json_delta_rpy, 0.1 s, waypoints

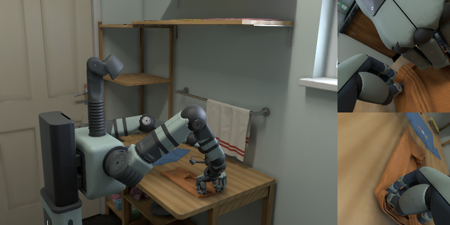R 448 -195 15, 0 -1 -100, 20 98 -1, 0, tips 14 42 100, 18 49 105, 2 44 104, -10 42 102. L 538 -196 14, 0 0 -100, -8 100 0, 0, tips 14 -38 102, 18 -48 105, 3 -48 105, -11 -42 103. Base. Camera -437 -1176 726, 56 79 -25, 82 -58 1

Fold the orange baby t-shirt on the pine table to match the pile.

{"right": {"position": {"x": -0.2, "y": 4.0, "z": 20.9}, "rotation": {"roll": 0.0, "pitch": 0.4, "yaw": -0.4}, "thumb": {"thumb_x": 3.9, "thumb_y": 25.5, "thumb_z": -17.4}, "index": {"index_x": -1.4, "index_y": -24.1, "index_z": -12.2}, "middle": {"middle_x": 1.8, "middle_y": -8.6, "middle_z": -4.4}, "ring": {"ring_x": 0.0, "ring_y": -0.2, "ring_z": 0.0}}, "left": {"position": {"x": 0.6, "y": 5.3, "z": 22.3}, "rotation": {"roll": 0.3, "pitch": 0.2, "yaw": 0.2}, "thumb": {"thumb_x": 4.9, "thumb_y": -29.2, "thumb_z": -19.3}, "index": {"index_x": -1.9, "index_y": 23.0, "index_z": -12.1}, "middle": {"middle_x": 0.9, "middle_y": 11.5, "middle_z": -5.3}, "ring": {"ring_x": 0.0, "ring_y": 0.2, "ring_z": 0.0}}, "base": {"forward": -0.3, "left": -0.3, "turn_left": 0.0}}
